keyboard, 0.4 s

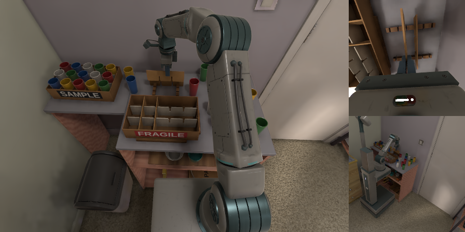R -32 561 661, 0 100 1, 5 -1 100, 3. Base. Head 0 54. Camera 685, 0 81 58, 100 0 0

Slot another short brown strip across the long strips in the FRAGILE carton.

> d2 r21 s55 e22 x3
